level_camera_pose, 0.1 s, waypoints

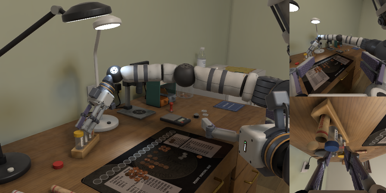R -220 374 874, -46 70 -54, 77 0 -64, 37. L 183 196 484, -11 7 99, 99 -2 11, 120. Camera 474, 0 29 96, 100 0 0
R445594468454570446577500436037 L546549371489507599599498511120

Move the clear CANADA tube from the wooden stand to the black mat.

R445594468454571446577500436020
